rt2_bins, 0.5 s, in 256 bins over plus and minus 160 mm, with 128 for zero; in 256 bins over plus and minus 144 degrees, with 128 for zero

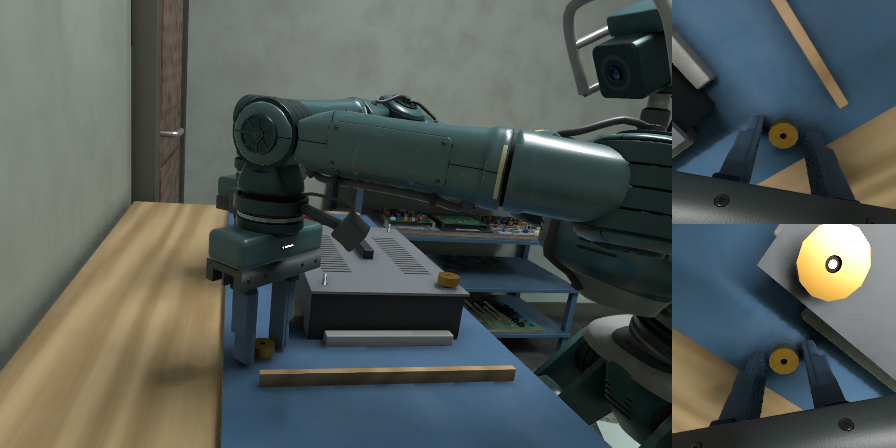R 599 -69 27, 0 -1 -100, -78 62 0, 33. L 603 183 29, 0 0 -100, 76 66 0, 37. Base. Camera 648 643 272, -22 -94 -24, -97 20 10

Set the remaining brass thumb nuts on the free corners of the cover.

0 128 128 129 128 128 128 255 128 128 128 128 128 128 254 128 128 128
